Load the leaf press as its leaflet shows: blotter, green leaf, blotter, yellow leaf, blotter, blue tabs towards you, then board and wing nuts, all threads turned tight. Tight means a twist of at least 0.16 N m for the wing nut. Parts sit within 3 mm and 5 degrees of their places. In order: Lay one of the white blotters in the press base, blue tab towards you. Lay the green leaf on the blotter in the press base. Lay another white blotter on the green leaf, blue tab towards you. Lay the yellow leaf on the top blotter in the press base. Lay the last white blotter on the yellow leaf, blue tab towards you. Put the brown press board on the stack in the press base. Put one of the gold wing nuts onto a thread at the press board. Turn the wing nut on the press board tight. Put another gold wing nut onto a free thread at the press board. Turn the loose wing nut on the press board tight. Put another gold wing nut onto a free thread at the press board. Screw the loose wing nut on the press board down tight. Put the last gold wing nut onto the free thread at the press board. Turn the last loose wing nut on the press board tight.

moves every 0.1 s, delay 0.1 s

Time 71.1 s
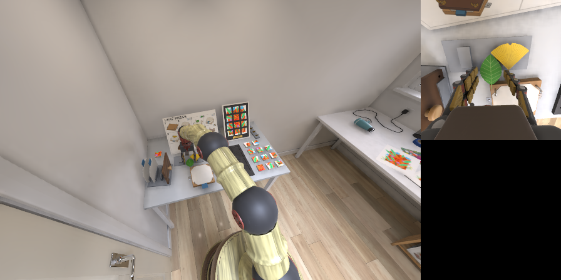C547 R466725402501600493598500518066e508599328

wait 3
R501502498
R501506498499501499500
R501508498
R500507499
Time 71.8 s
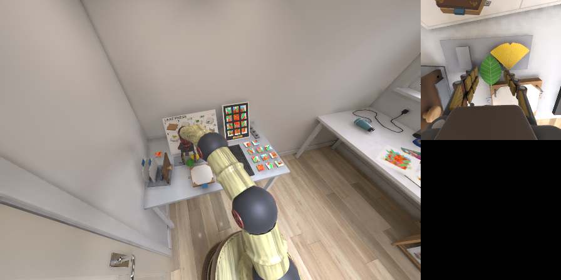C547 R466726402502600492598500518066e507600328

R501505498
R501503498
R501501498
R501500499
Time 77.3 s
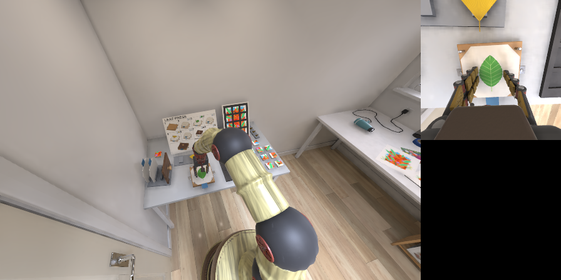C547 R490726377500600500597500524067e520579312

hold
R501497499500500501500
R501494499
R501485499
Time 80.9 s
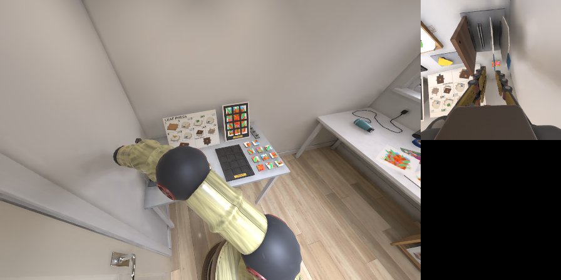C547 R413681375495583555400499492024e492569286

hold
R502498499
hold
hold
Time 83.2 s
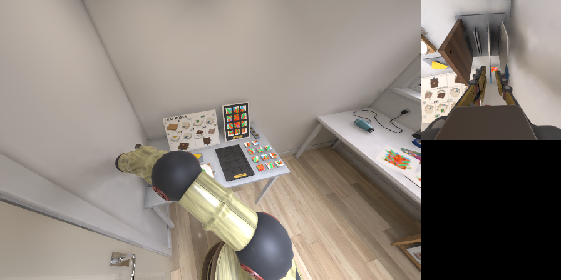C547 R410691375495583556400500490024e488575288

hold
hold
hold
R501498499
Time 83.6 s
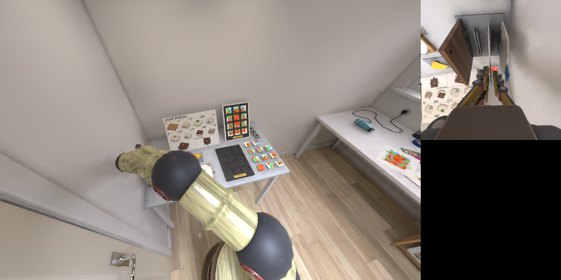C547 R410691375495583556400500490005e488575288

hold
hold
hold
hold
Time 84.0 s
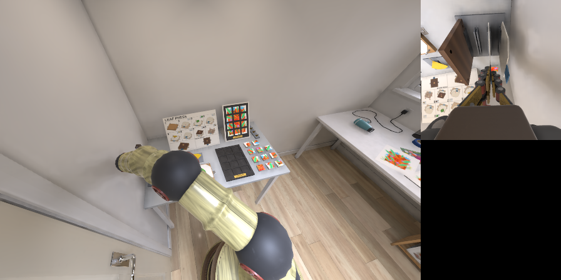C547 R410691375495583555400500490001e488575288

hold
R502498499
R504498500500498501500
R505498500500496500500
R507498500500495500500
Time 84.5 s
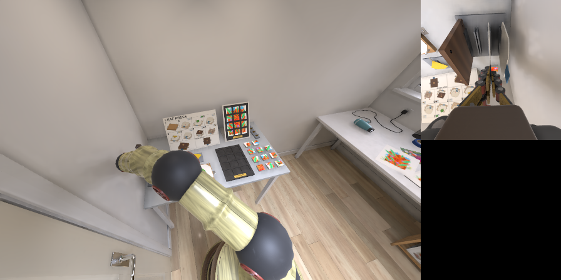C547 R411691375494583555401500489001e488574288

R507498500501494500500
R508498501501494500500
R508498501501494499500
R508498501501494499500
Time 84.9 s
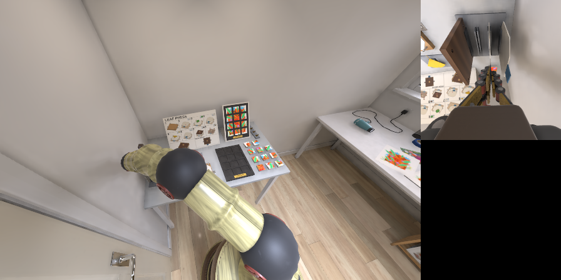C547 R413691375489583555401499483001e491572288

R507498501501495499500
R507498501500495499500
R506498500500496499500
R505498500500497499500
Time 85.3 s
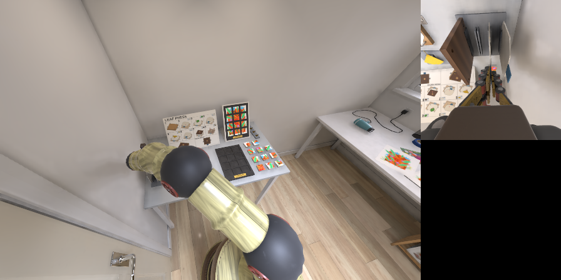C547 R415691376486583554403499476001e494571289

R503498499500498499500
hold
hold
R502495499
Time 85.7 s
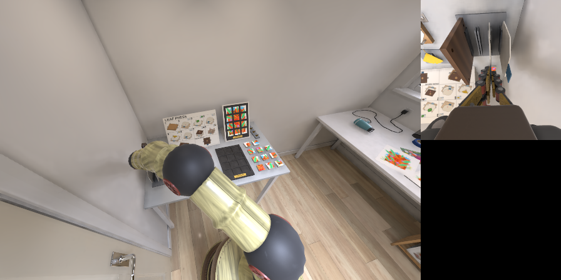C547 R416691376484583553404499473001e495570289

R501491499
R501481499
R501471498501501500500
R504460495501505501500
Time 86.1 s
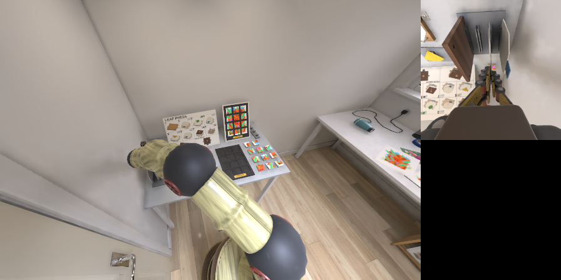C547 R416686376484583554404499473001e496568288

R509453493501511503500
R516446490502519505500
R525444488503526506500
R535447488506531508500
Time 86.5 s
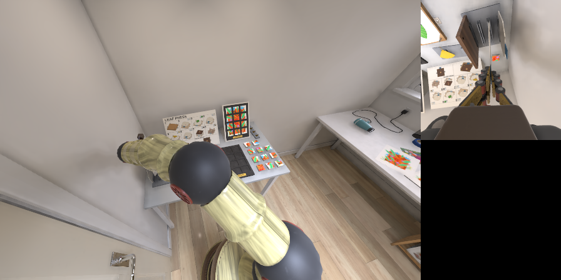C547 R420666373491581558400494492001e502560281

R544453490508533510500
R553467492511534511500
R559481493513535512500
R561500494517534513500
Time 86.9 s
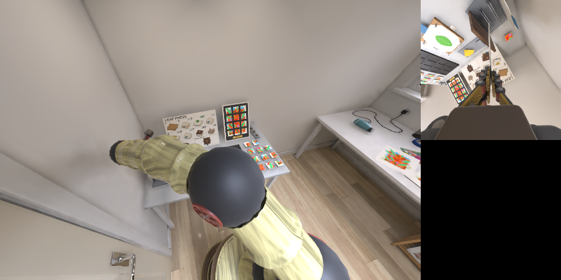C547 R439650370509572568410477536001e511553273

R560515493519532514500
R557531491521529516500
R553539490523526517500
R548546488525522518500
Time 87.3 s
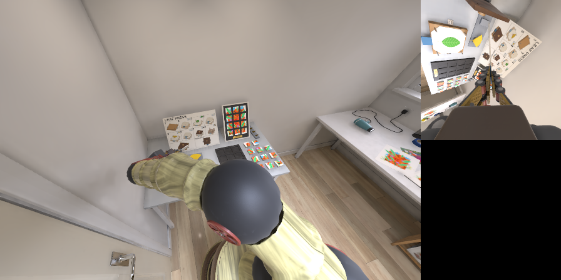C547 R463658367527555579440446559001e516556268

R543550486527518519500
R539553484528514521500
R536554483527510521500
R533555481524506519500
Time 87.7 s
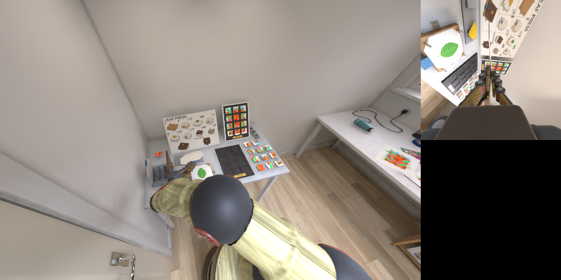C547 R480679361535531588473413541001e510570270

R530555481519504516500
R526553482513501511500
R522546484507500506500
R516533487503499503500
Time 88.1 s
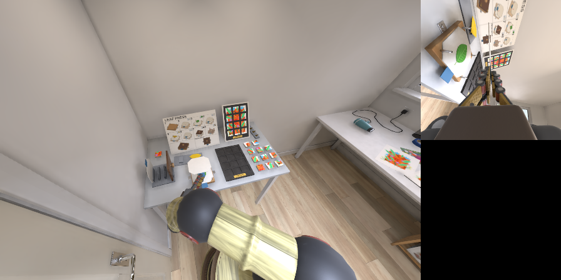C547 R491702354534514593493402518001e500592273

R511519492e491516504
R506508496e494507503
Re497502502
R501499499500500501500
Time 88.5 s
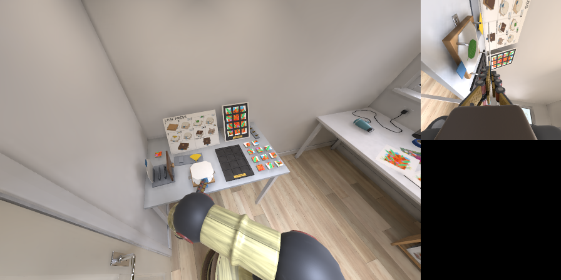C547 R495710352533513593494401516001e496600274

hold
R501498499
hold
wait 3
R500504500499501500500
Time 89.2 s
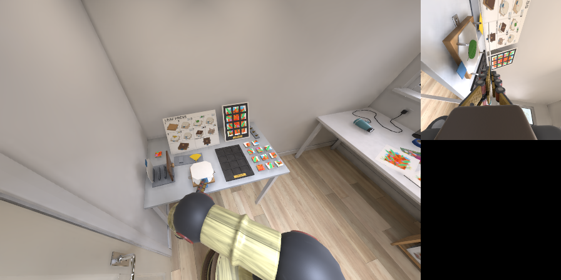C547 R495710352533514593495401516001e496600274

R500511502497501500500
R500515502497500500500
R500515501497500500500
R500512501498500499500
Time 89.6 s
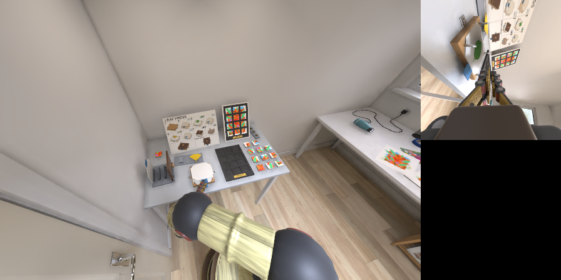C547 R494716352534517593495402520001e495603276

R500509503
R500505504
R500503503
R500504501502500501500
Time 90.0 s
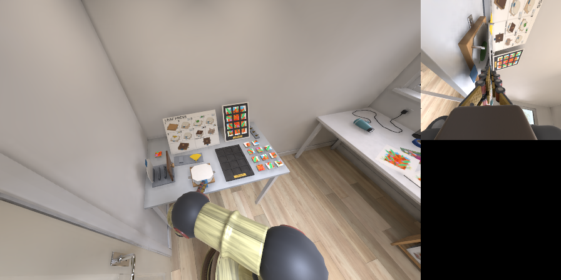C547 R494720354534518592494402521001e494606277

R501506499505500502500
R502508498506500502500
R502509498506500502500e488520505
hold
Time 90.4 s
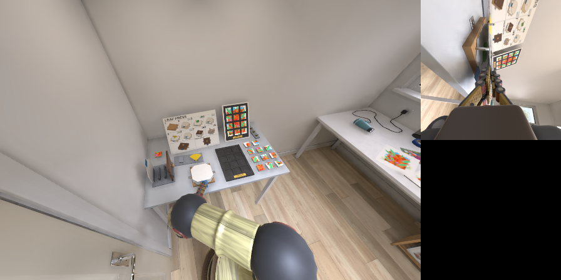C547 R494723354534512593496401514001e492612278

hold
R501498500
hold
R501499499501500500510
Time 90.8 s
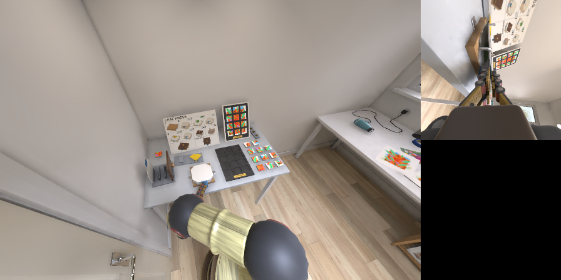C547 R494724354534511594497401513001e490614279

R501498499500500500507
hold
hold
hold
